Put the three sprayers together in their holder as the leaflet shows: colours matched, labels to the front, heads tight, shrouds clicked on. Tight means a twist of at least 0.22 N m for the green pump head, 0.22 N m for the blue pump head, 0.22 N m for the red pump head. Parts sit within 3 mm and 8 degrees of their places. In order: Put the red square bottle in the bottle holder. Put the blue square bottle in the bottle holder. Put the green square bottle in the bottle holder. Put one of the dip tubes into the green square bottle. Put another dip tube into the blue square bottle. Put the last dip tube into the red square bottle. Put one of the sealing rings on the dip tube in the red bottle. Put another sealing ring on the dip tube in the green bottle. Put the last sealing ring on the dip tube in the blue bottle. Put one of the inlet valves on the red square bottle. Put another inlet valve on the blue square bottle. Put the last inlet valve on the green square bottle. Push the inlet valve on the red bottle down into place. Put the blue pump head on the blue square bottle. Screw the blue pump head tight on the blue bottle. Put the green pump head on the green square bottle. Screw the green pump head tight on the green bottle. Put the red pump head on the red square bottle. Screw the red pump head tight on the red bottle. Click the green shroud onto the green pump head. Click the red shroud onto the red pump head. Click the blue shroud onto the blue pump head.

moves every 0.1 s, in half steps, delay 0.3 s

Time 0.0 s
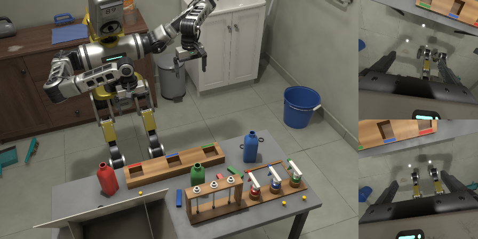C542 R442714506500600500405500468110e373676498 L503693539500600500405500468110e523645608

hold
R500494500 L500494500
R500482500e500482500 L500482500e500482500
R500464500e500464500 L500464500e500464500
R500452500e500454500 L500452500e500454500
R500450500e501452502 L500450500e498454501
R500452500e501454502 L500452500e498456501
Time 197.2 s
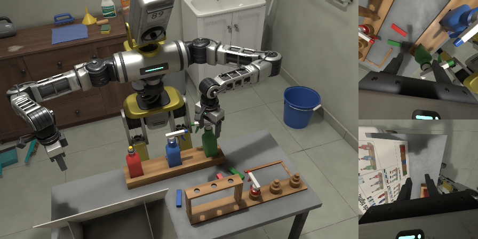C542 R387708429501600500448500586034e344673483 L519724483500600500430500571074e582671519

L522502515
L499500498
L483500489
L478500489500500500460
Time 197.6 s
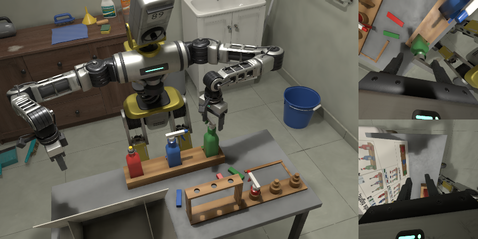C542 R387707429501600500448500586034e344673483 L525724490499600500430500571074e586671529

L485500494500500500460
L495500498500500500460
L499500498500500500490
L500500500500500500487
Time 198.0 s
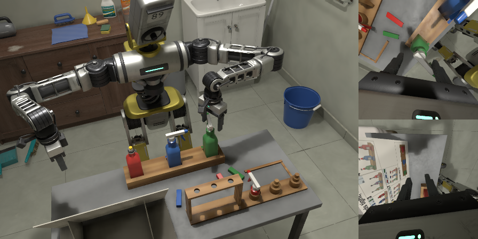C542 R387708429501600500448500586034e344673483 L522724489500600500430500571046e585671524

L500500500
hold
hold
hold
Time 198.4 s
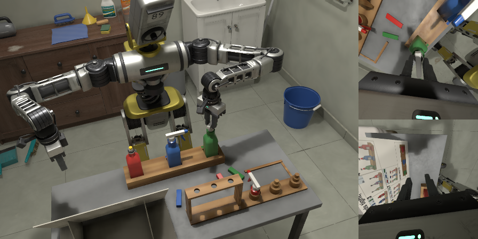C542 R387708429501600500448500586034e344673483 L522724489500600500430500571013e585671524

hold
L500500500500524500500
L500500500500548500500
L500500500500562500500
L500500500500564500500
L500500500500558500500e500496500
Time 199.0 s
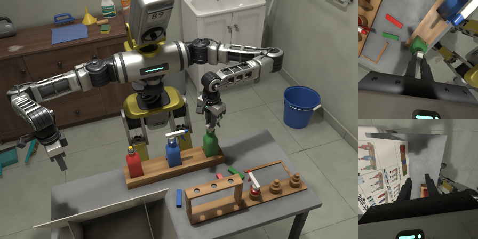C542 R387707429501600500448500586034e344673483 L522724489500600500443500582013e585671524

L500500500500548500500
L500500500500530500500
hold
hold
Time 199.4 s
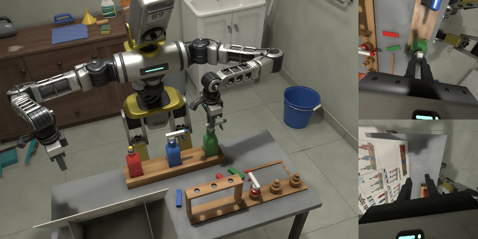C542 R387707429501600500448500586034e344672483 L522724489500600500480500598014e585671524

L500500500500496500500
L500500500500488500500
L500500500500486500500
L500500500500488500500
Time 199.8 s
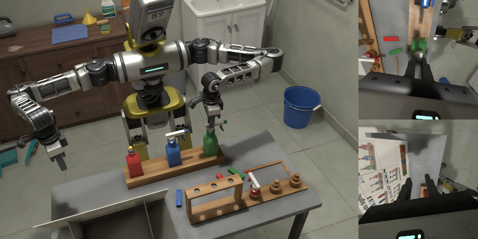C542 R387708429501600500448500586034e344672484 L522724489500600500482500598014e585671524

L500500500500492500500
hold
hold
L500500500500500500527
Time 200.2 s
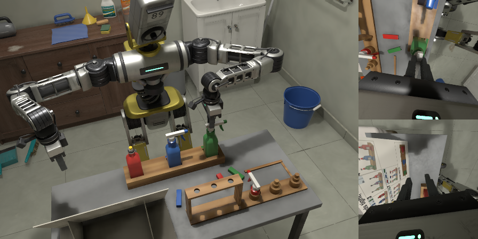C542 R387707429501600500448500586034e344672484 L522724489500600500474500597013e585671524

hold
hold
hold
L500490500
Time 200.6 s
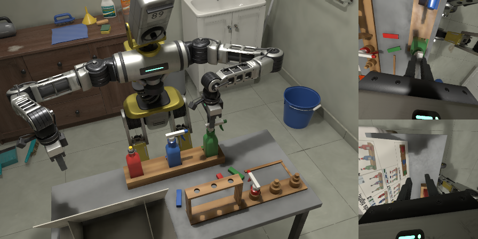C542 R387707429501600500448500586034e344672484 L522724489500600500474500596040e585671524

L500472500
L505454493500504500500
L514440481500514500500
L530460459500530500504
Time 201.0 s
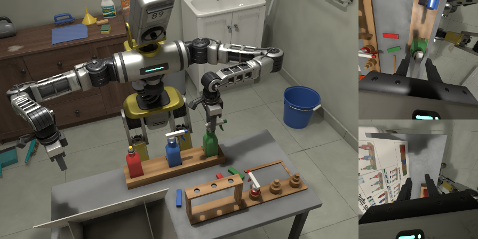C542 R387707429501600500448500586034e344672484 L522721489500600500474500596040e585670524

L548506435499546498500
L560544419499556498500e501520497
L563558415499560498500e498518492
L563562415499562498500
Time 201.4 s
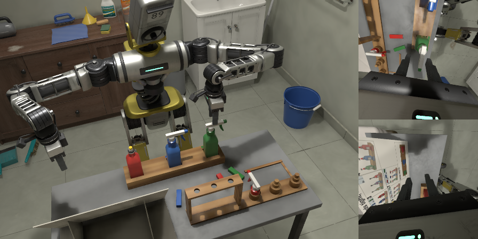C542 R387707429501600500448500586034e344672484 L526714482500600500489500599044e584669524

L563564415498562496500
L565562414496562497500
L565562414496562497500
L561560416496560497504
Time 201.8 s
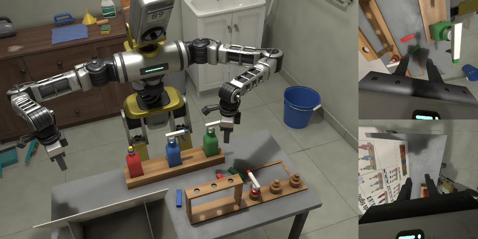C542 R387707429501600500448500586034e344673483 L541727462501600500538500593044e583673520

L556556423498556496500
L550548434498548496497
L541540446499538498500
L528530460497528499500
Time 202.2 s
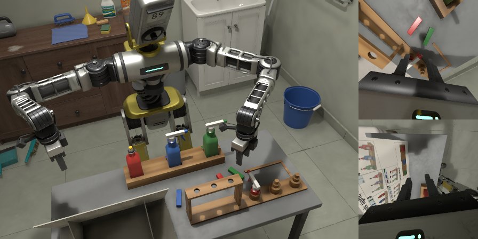C542 R387707429501600500448500586034e344673483 L552738446501600498570501571048e579678513

L518518474497518499500
L510510485499510498500
L504506491499506498500
L503504496
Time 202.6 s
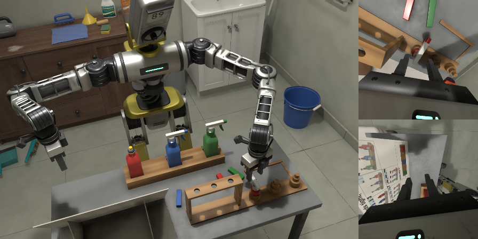C542 R387708429501600500448500586034e344673483 L560745436501600498586500551045e574681507

L502502499
hold
hold
L499518498500502500500e497498495
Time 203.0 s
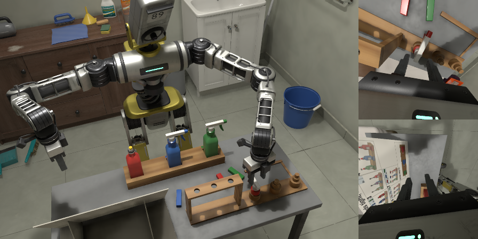C542 R387707429501600500448500586034e344673483 L561747434502600497588500548045e574682506

L501534497e493510492
L502536499e494514494
L500528500
L500516500
hold
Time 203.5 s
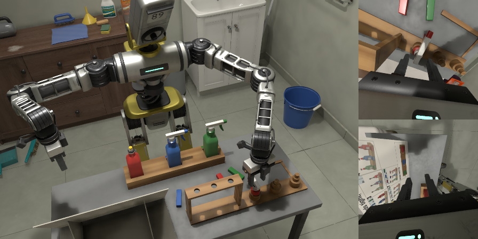C542 R387707429501600500448500586034e344673483 L561752434502600497588500547045e573683505

hold
L500500500500500500463
hold
hold
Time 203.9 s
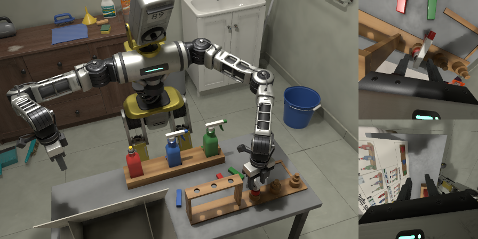C542 R387707429501600500448500586034e344673483 L561754434502600497588500547045e572684505

hold
hold
hold
hold
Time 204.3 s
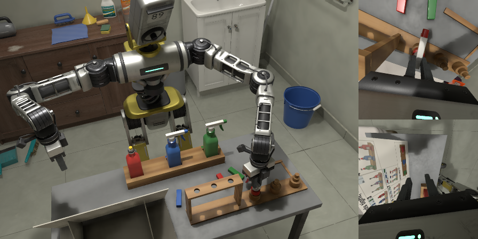C542 R387707429501600500448500586034e344673483 L561754434502600497588500547013e572684505

hold
L500484500
L500466500
L500450500
L500442500
L500426500
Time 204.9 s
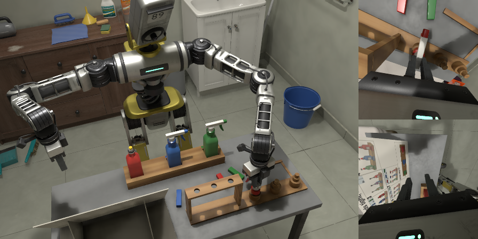C542 R387707429501600500448500586034e344673483 L561750434502600497588500547013e573683505

L498408501
L486394503500496500500
L469394506501488502500e498452496
L438418511501476502500e494458494
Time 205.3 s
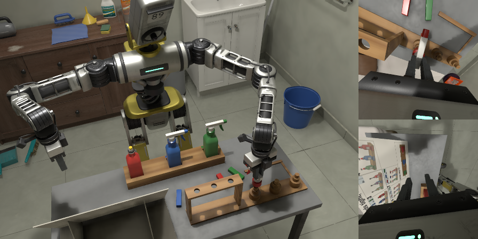C542 R387707429501600500448500586034e344673483 L561732434502600497588500547013e575677506

L407450517501464502500
L389478522503458501500
L384488521501454502500
L382494522501454502500
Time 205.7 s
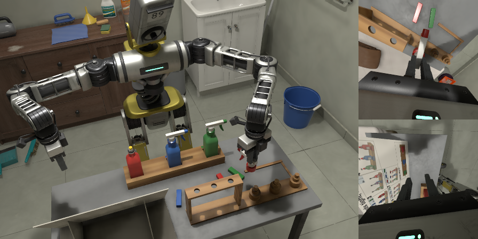C542 R387708429501600500448500586034e344673484 L549718437502600497579501561013e574669505

L383496523501454502500e464490463
L383496523501454502500e462490464
L382496522499452503500e455492461
L382494522499452503500e446494456
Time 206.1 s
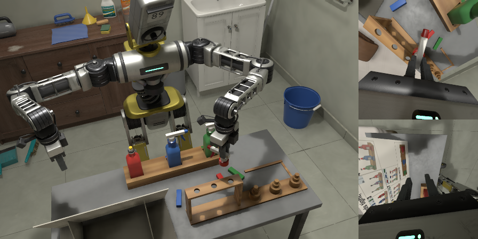C542 R387708429501600500448500586034e344673483 L524716442502600498555501584013e568667499

L383496523501454502500e439494456
L383494523501454502500e430490456
L382494522501454502500e425488459
L382496522501454502500e421488464
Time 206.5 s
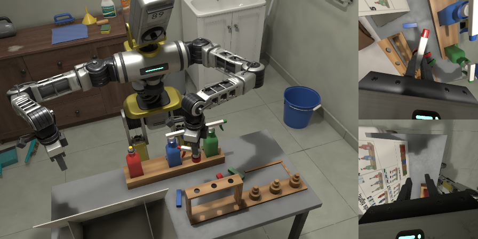C542 R387707429501600500448500586034e344673483 L495715447501600499519501598013e556666490

L382494522501454502500
L383496523501452502500
L383494523499454503500
L389496522499456503500
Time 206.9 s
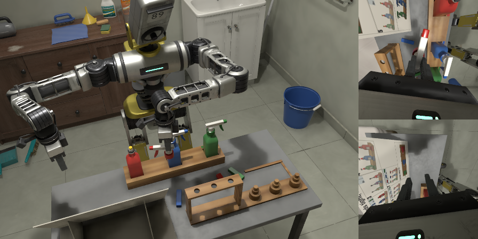C542 R387708429501600500448500586034e344673483 L473714452501600500490500599013e538663481

L399496519501460502500
L417496516501468502500
L436496512498474501500
L458498507498482501500
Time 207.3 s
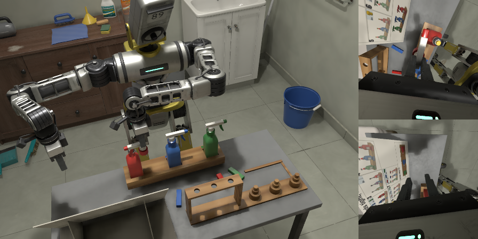C542 R387707429501600500448500586034e344673483 L447713457501600501456500590013e518662478

L475500505500490500500
L489504501
L496504500e498498501
Le503496501
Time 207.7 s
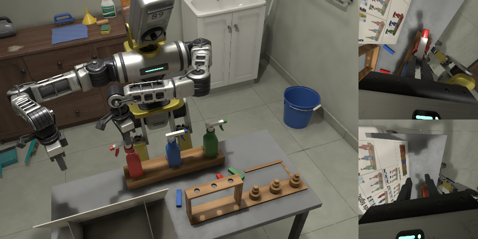C542 R387707429501600500448500586034e344673483 L439712459500600500446500584013e508662478

hold
hold
hold
hold
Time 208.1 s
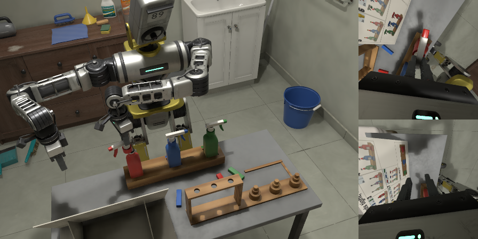C542 R387708429501600500448500586034e344672483 L439713459500600500446500584013e508661478

L505502513
L507506526
L507514530
L506520524499498498500
L503522514
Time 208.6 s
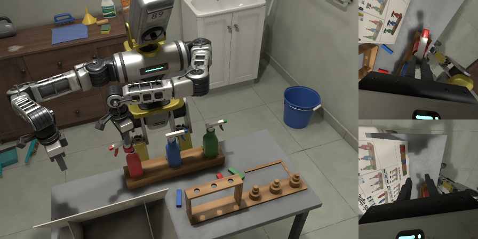C542 R387707429501600500448500586034e344673484 L440714462500600500446500584013e509662478

L501520506500500500500
hold
hold
hold
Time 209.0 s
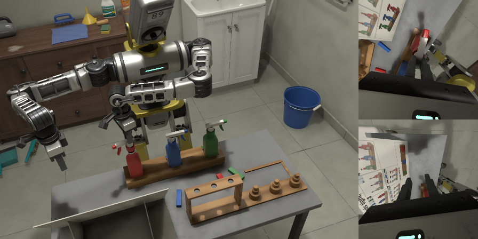C542 R387707429501600500448500586034e344672484 L440718465501600500445501584013e511664478

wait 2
L499502498
hold
L499504498
L500508500
L500510500
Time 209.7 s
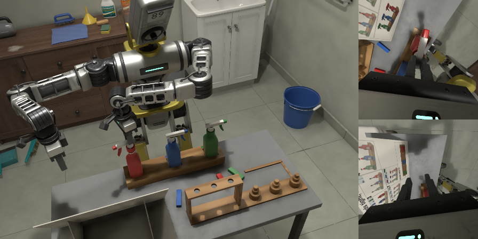C542 R387707429501600500448500586034e344672484 L440718465501600500445501584013e511664478

L499510498
L499508498
L500510500
L500516500
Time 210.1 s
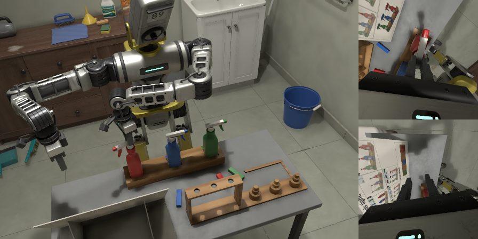C542 R387707429501600500448500586034e344672483 L440720464501600499445501584013e511665478

L500500500
hold
hold
hold
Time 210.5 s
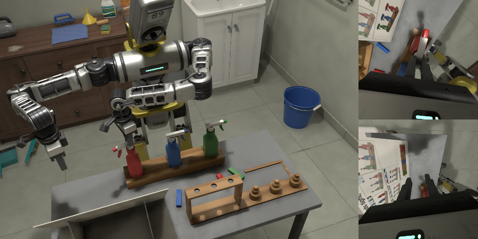C542 R387707429501600500448500586034e344672484 L440720464501600500445501584013e511665478

hold
hold
hold
hold
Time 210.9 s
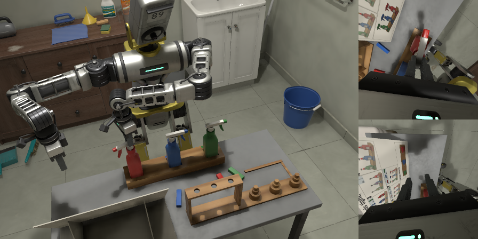C542 R387707429501600500448500586034e344673484 L440720464501600499445501584013e511665478

hold
hold
L500502500
hold
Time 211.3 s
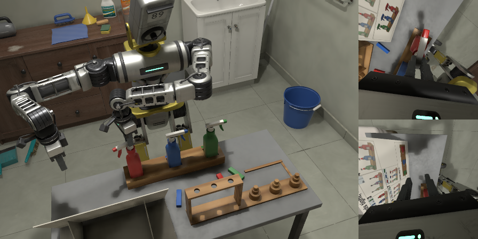C542 R387707429501600500448500586034e344672483 L440720464501600500445501584013e511665478

hold
hold
L498504501
L498508501
L500510500
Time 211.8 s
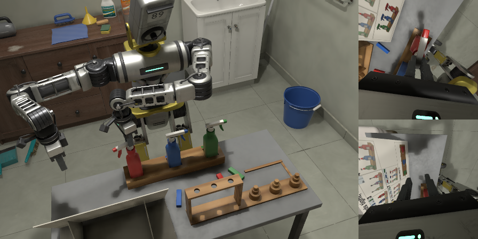C542 R387707429501600500448500586034e344672483 L440720464501600500445501584013e511665478

L502512499
L502514499
L500500500
hold
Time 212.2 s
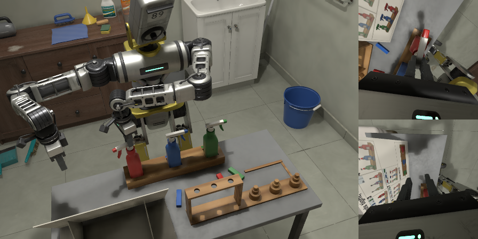C542 R387707429501600500448500586034e344672483 L440721464501600499445501584013e511666478

hold
L502500499
hold
hold
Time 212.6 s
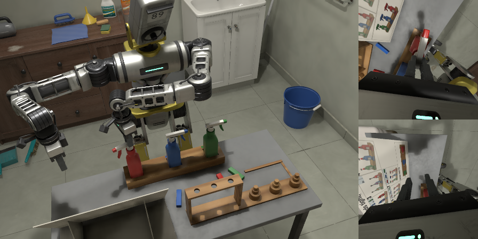C542 R387708429501600500448500586034e344673484 L440721464501600500445501584013e510666478

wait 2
L500498500
L500494500
L503496501
hold
L503502501
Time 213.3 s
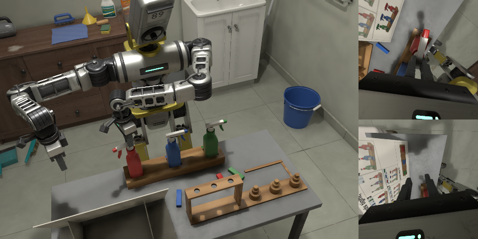C542 R387707429501600500448500586034e344673483 L440721464501600500445501584013e511666478

hold
L500506500
L500510500
L500512500
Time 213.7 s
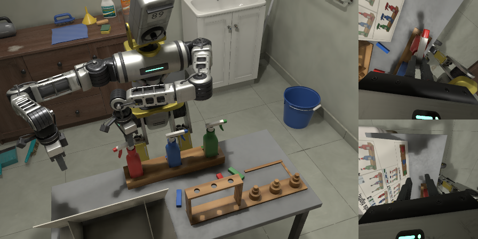C542 R387707429501600500448500586034e344673483 L441721464501600500445501584013e511666478

L502514499
L500500500500500500500
hold
hold
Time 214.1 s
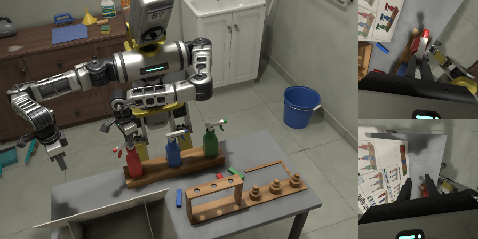C542 R387707429501600500448500586034e344672483 L441721464500600499445500584013e511666478

hold
hold
hold
hold
L502498499
